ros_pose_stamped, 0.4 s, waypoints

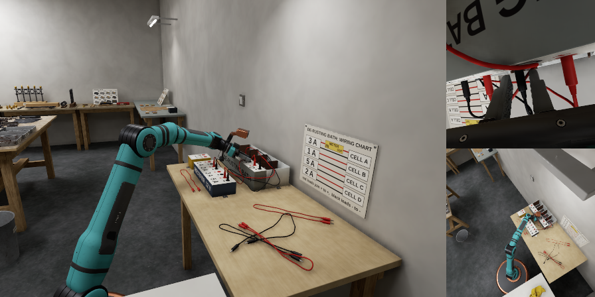R 978 268 130, 72 -53 -44, 59 81 0, 24. Camera 76 -890 619, 51 81 -28, 85 -53 1
pose: {position: {x: 0.9778, y: 0.2681, z: 0.1298}, orientation: {x: 0.264, y: 0.807, z: -0.166, w: 0.502}}
gripper: {position: 0.0235}

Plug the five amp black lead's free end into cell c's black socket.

pose: {position: {x: 0.9474, y: 0.2918, z: 0.1639}, orientation: {x: 0.218, y: 0.824, z: -0.183, w: 0.489}}
gripper: {position: 0.0236}
